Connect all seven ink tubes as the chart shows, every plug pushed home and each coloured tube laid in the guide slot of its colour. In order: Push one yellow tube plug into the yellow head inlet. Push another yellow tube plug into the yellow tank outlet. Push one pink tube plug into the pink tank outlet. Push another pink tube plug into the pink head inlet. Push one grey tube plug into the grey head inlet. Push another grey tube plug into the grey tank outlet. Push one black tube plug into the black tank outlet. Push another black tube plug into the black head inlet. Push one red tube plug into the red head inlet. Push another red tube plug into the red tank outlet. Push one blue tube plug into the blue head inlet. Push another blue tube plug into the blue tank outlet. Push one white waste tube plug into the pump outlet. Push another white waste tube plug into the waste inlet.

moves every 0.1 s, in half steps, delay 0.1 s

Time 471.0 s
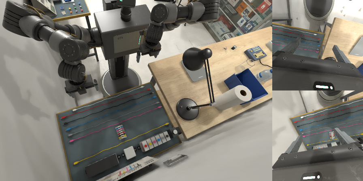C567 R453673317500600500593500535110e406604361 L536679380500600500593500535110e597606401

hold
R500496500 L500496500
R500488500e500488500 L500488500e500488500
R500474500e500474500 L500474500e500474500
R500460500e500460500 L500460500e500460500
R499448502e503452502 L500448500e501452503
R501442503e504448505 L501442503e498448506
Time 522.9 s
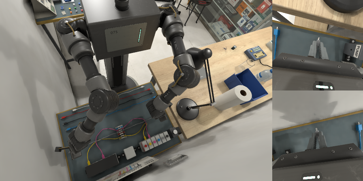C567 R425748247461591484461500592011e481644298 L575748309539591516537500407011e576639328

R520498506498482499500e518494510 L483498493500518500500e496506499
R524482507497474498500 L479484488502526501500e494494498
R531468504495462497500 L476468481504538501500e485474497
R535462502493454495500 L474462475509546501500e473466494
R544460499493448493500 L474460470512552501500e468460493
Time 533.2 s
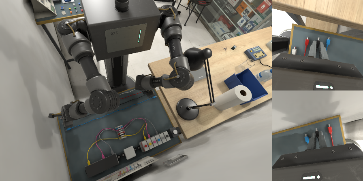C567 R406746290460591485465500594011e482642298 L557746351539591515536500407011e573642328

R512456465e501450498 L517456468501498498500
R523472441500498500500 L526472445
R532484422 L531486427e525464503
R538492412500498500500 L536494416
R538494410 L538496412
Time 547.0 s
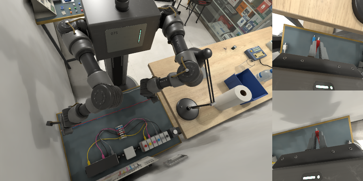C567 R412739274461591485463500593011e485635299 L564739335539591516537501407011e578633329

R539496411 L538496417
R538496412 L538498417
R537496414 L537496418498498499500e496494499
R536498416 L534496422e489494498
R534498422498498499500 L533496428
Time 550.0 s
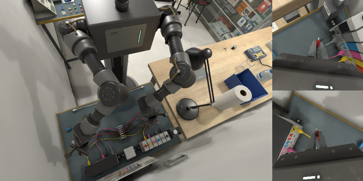C567 R443739243485591461406500535011e492639304 L557739290539591483459500409011e568636327

R541498489500438500500 L426498442500562500500e484526499
R541500489500438500500 L426500442499562502500
R541500489501438498500 L426500442499562502500e490518500
R541496487501438498500 L430496440497562501500e494520501
R536504490501446498500 L439504448500554500500e496526502
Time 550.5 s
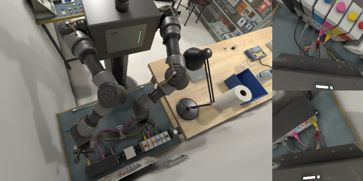C567 R453738240506591459401499484011e488640302 L539738275525591466419500442011e564641327

R531512490498456499500 L450512456500544500500e487524501
R521520490498472499500 L468520469499528502500e490532500
R514526490500484500500 L483526479499516502500e496538502
R507524493 L497526486
R505518493500498500500 L503520492
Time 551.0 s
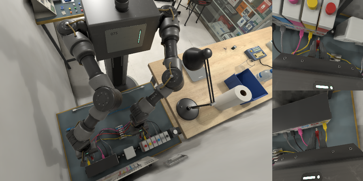C567 R458743238516591461407500462011e485644300 L532742268516591461408500461011e562647327

R504510491 L505510493
R505504489 L504504491
R506500487 L505500486
R507498483 L507500483
R508500481 L511500481
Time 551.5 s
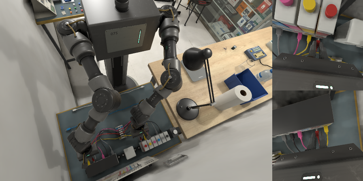C567 R459744235516591461408500462011e484646299 L533744266516591461408500461011e561650328

R510502475 L511500474
R512502472 L512500472
R511502469 L511500469
R510502471 L511500469
R511502476 L510500475
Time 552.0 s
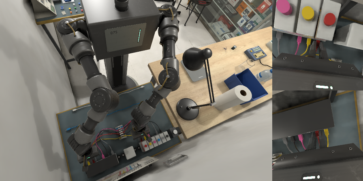C567 R460744233515591463407500462011e482647298 L534744264516592463408500462011e559651328

R508502481 L508500481
R506502487 L506500487
R505502493 L503500492
R501502498 L501500498
R500502500 L499500497
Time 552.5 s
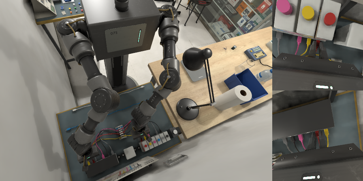C567 R460744233515591462407499462011e483646298 L534744264516591462408500462011e560651328

L501500498
hold
hold
R501502498500500500510 L501500498498500499510
R501502498500500500508 L501500498498500499508
hold
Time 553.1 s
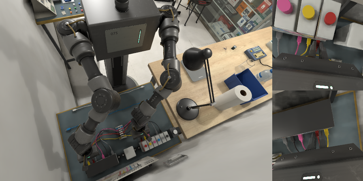C567 R460744233516591461408499462018e483646299 L534744264516591461408500462013e560651328

hold
hold
hold
R500498500 L499498502
R501492503 L499492502
